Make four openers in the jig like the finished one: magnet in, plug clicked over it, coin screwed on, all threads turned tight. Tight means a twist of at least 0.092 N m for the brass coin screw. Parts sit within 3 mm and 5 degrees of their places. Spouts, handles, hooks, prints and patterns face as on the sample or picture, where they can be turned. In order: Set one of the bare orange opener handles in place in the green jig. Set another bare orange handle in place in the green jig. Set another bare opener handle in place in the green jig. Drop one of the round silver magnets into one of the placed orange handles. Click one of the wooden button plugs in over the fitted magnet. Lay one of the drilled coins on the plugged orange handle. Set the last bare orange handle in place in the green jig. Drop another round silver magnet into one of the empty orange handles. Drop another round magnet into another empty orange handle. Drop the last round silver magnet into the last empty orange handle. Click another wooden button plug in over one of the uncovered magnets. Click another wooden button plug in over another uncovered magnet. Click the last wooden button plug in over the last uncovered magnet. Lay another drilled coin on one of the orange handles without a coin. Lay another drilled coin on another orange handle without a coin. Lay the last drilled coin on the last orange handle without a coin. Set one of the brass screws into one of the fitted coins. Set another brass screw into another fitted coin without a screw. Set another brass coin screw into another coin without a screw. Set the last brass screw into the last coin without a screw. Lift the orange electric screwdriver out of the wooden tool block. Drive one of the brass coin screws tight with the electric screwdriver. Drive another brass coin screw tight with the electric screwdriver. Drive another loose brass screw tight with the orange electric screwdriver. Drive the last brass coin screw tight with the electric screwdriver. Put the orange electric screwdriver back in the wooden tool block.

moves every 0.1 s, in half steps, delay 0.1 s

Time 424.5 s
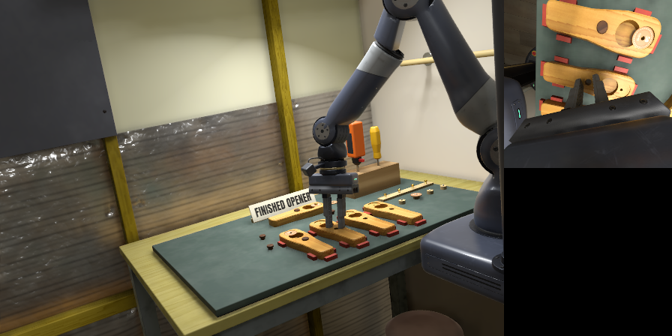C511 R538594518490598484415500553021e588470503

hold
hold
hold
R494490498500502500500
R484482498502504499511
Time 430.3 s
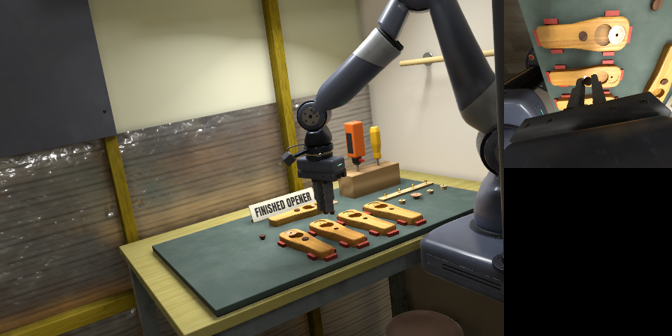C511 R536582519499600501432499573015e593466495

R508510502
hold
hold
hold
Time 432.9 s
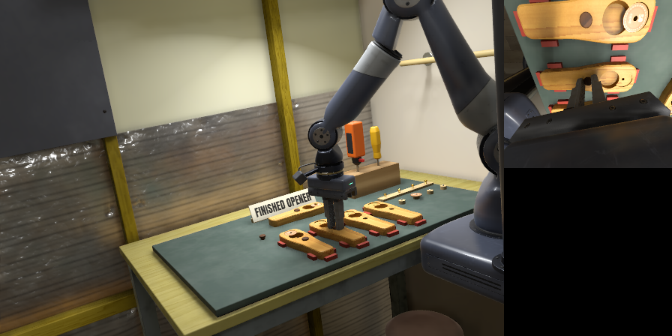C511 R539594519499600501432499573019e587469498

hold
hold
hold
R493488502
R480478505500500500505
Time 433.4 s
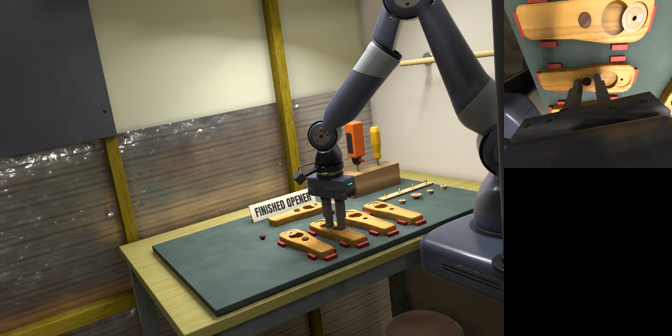C511 R538594519499600501432499574025e587469498

R453480514
R426490521
R410498527
R403498530
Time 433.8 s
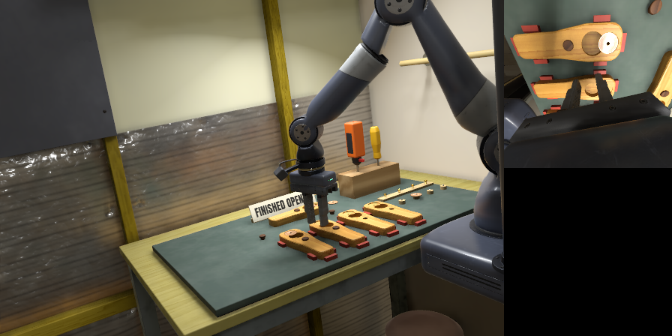C511 R526591523500600501432499574030e583472500

R403498530500500500500
R405500528
R407500529
R419498524
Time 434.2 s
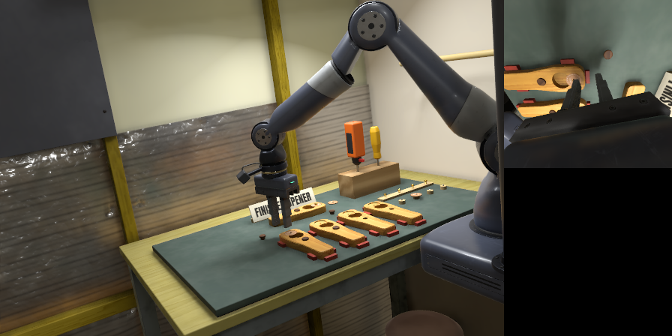C511 R504591530500600501432499574030e569482504

R444498516
R471498509
R491498504
hold
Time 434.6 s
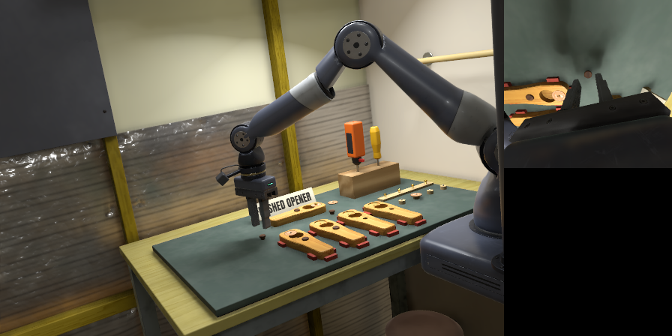C511 R493591534500600501433499574030e561490507

R502498501500500500500
hold
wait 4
R502506499
R502514499
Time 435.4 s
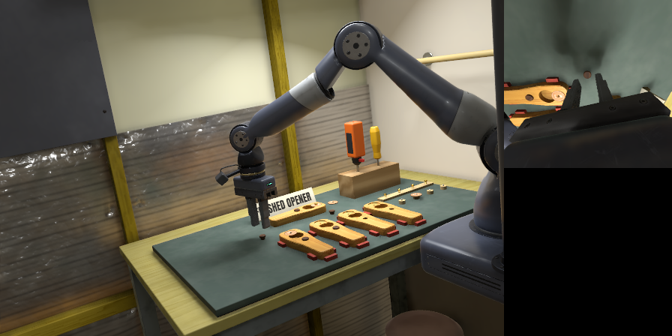C511 R493591534500600501433499574030e561490507

R502524499
R500526500
R500520500
R502510499
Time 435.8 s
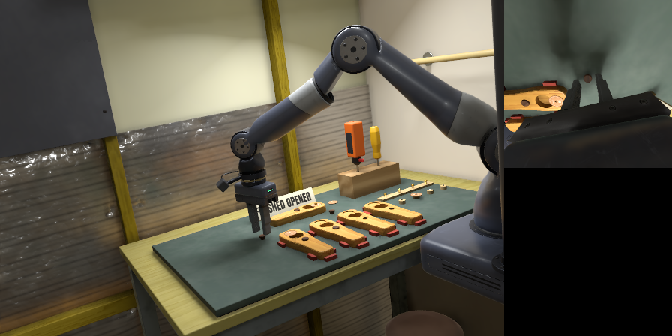C511 R493596534500600501433499574030e559492507

R504504499
R502502501
hold
hold
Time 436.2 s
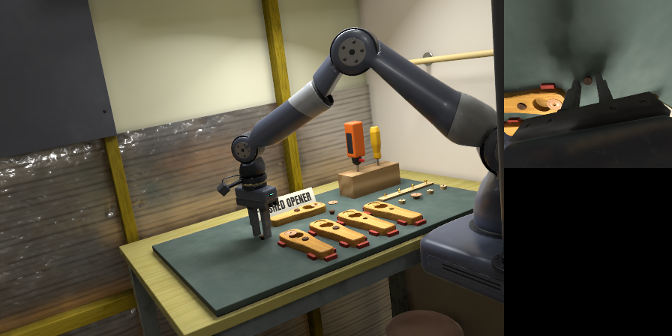C511 R493598534500600501433499574030e559493507

R502498499
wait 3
R502498501500500500481
hold
hold
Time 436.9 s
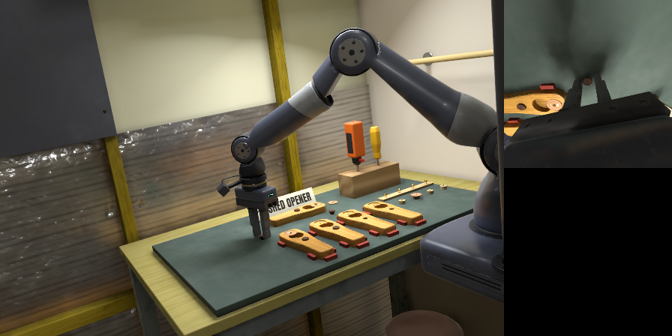C511 R493598534500600501433499574022e559493507

hold
hold
hold
R502498499500500500495
R502498499500500500504
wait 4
R502486501
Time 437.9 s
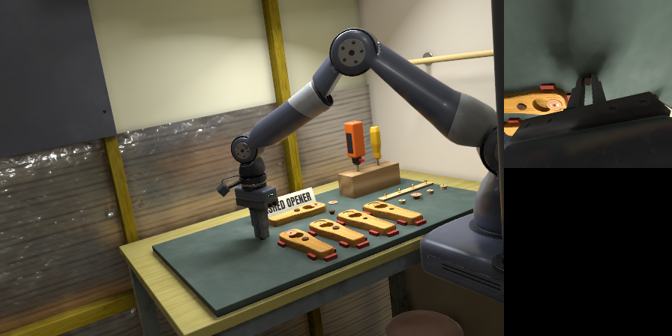C511 R493598534500600501433499574015e559493507

R504468499
R515444500
R532434498
R563450498
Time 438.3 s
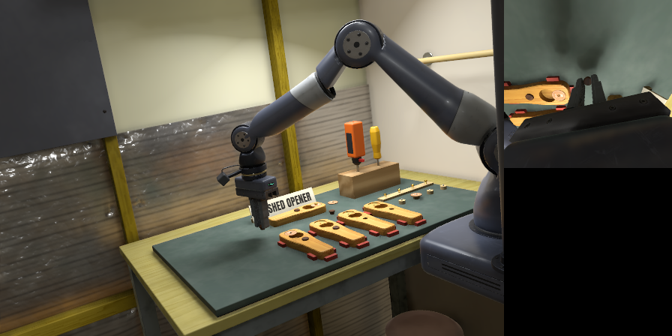C511 R495589534500600501433499574015e562489507

R592476496
R607492496
R611496495
R616498494
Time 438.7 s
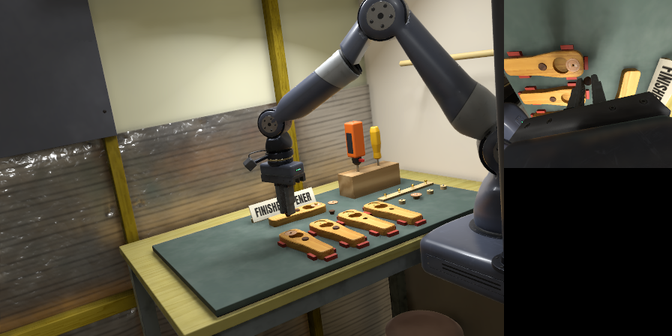C511 R515585532500600501433499574015e575478504

R614498494
R615500496
R611500497
R609498496
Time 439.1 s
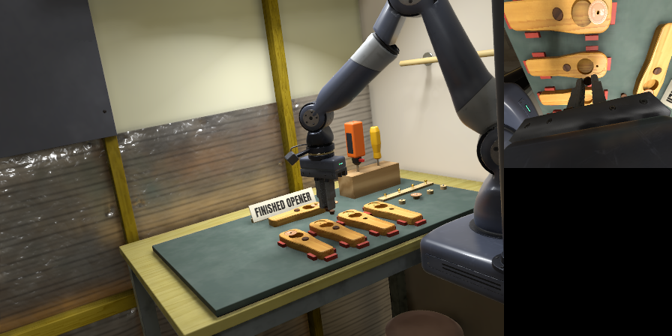C511 R540585531500600501432499574015e590468501

R601498496
R569498496
R540500498
R516500500
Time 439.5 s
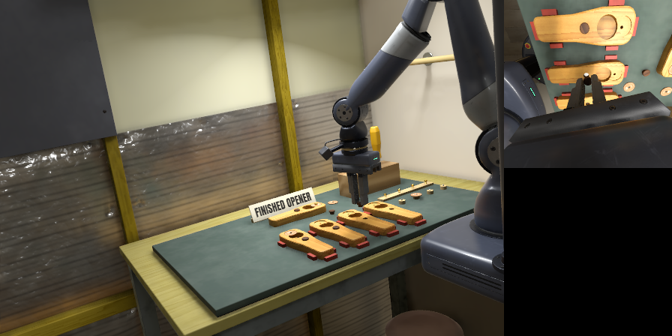C511 R558585529500600501432499574015e603463497

hold
hold
hold
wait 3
R502506501
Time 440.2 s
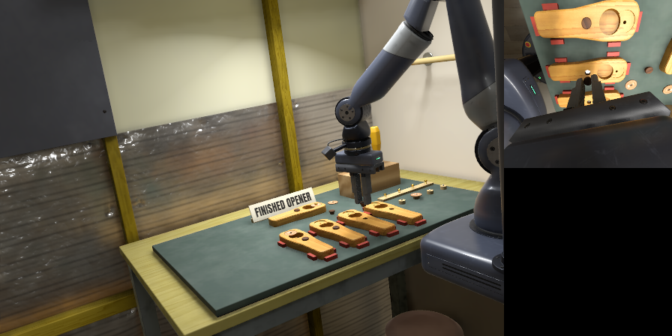C511 R559585529500600501432500574015e604463497

R502516501
R502528501
R502534501
R502530499
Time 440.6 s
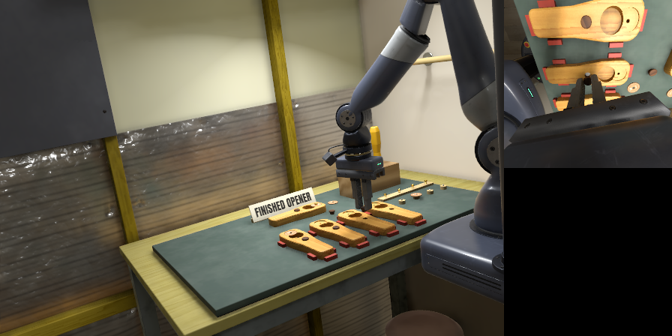C511 R559589529500600501432500574015e602464499

R502518499500500500490
R502510501
R500508500
R500510500
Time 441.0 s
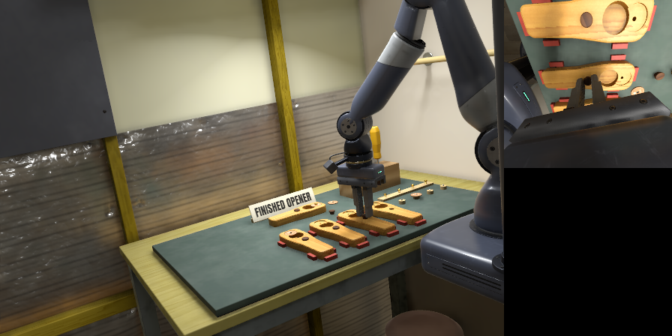C511 R559593529501600501432500574015e598465501

R502514501
R502512501
R502510501
hold
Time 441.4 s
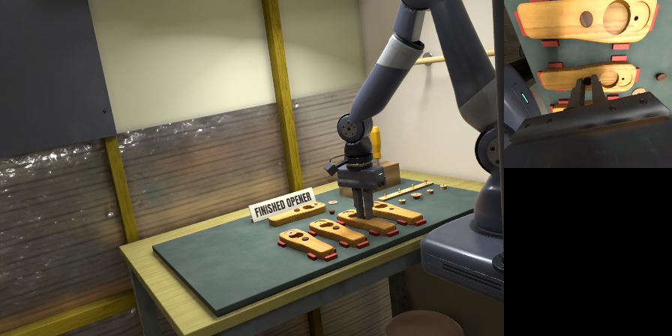C511 R559594529500600501432500574015e597466502

hold
R500504500
R500500500500500500510
hold
R502500501
hold
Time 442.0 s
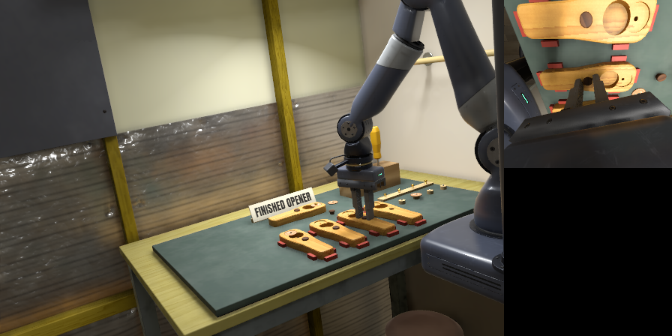C511 R559595529500600501432500574025e597466502

hold
hold
R498488506500494500500
R493478517500484500505
R484480535500466500500
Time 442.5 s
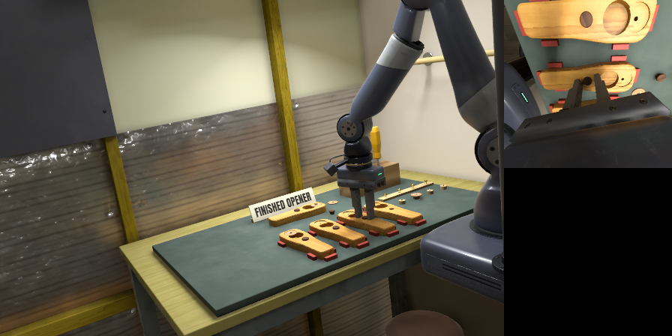C511 R558594530500600501431500572025e597466502

R475490553500450500500
R468498566500440500500
R466500572500436500500
R466500572500434500500
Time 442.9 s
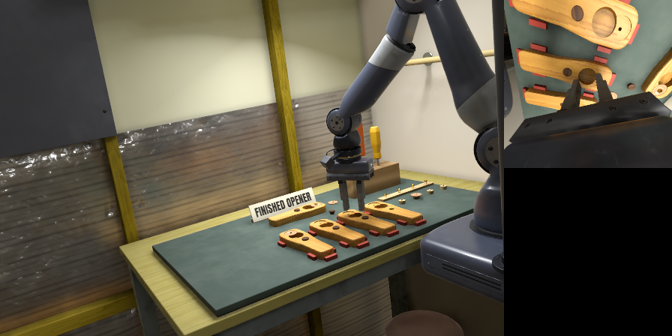C511 R553591540500600501411500545030e595468506

R467498570499436502500
R468498566499438502500
R472500559500444500500
R483500541500462500500
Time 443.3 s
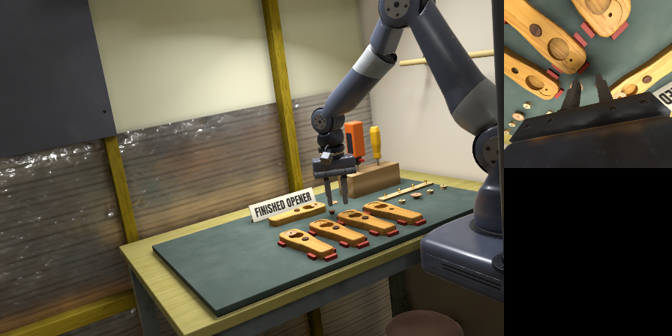C511 R546591556500600500400500498030e590473515

R491498525502478501500
R497498510502490501500
hold
hold
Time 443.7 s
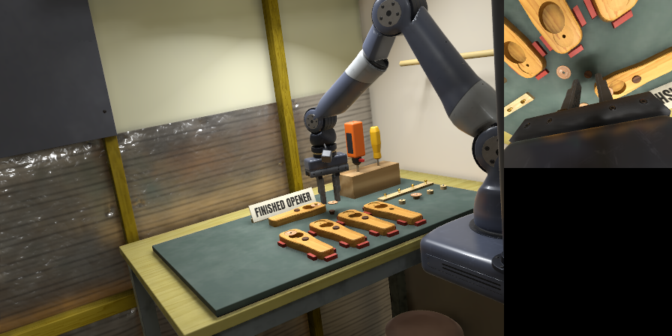C511 R543591562501600500403501478030e587476519

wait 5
R501506498
R501514498
R502524499
R502526499
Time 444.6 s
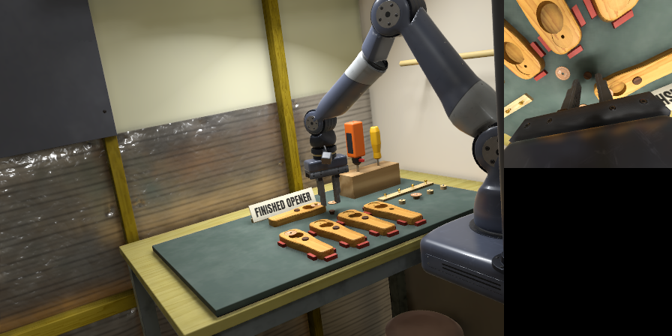C511 R543593562500600500402500478030e587476519

R502520499
R502510499
R502506499
R502504499
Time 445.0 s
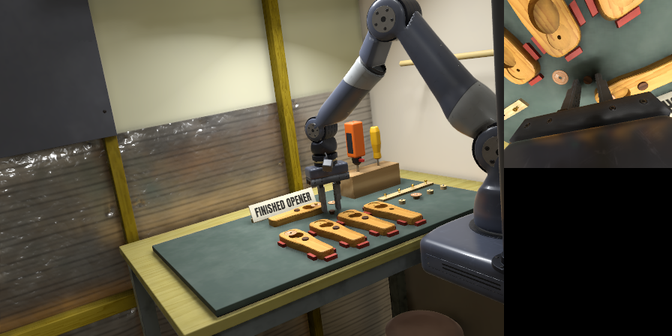C511 R543597562500600500403500478030e585478521

hold
hold
hold
R502498501500500500481
hold
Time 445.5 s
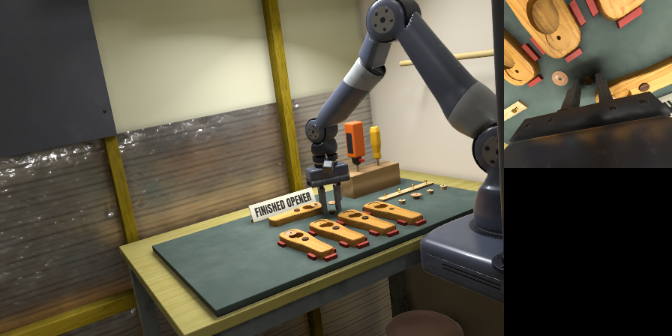C511 R543598562501600500403501478030e585479521

hold
R501500498
hold
hold
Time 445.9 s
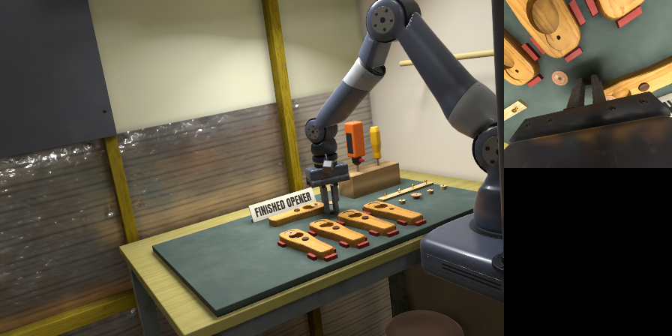C511 R543598562501600500403501478015e584479521

R502500499500500500495
R502500499500500500504
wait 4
R504488499
R509472496
R527444485
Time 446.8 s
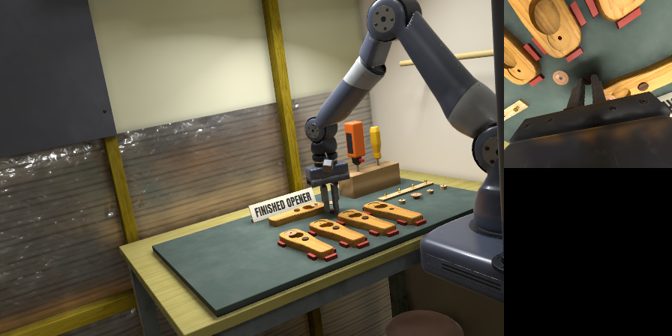C511 R543596562501600500403501478015e585478521

R550426470
R574436456
R591460446
R596482443
